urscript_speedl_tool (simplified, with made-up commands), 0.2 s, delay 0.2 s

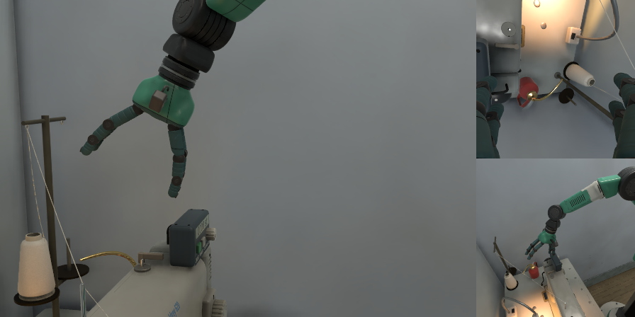R -165 121 747, -45 89 5, -89 -45 -3, 126, tips 18 -74 147, 18 74 147, -18 74 147, -18 -74 147. Camera 1249, 0 14 99, 100 0 0

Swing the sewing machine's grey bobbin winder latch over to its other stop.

speedl(in_tool([-0.001, 0.004, 0.010, -0.06, -0.02, 0.11]), a=5)
rq_move(0)
set_thumb([0.000, 0.000, 0.000])
set_index([0.000, 0.000, 0.000])
set_middle([0.000, 0.000, 0.000])
set_ring([0.000, 0.000, 0.000])
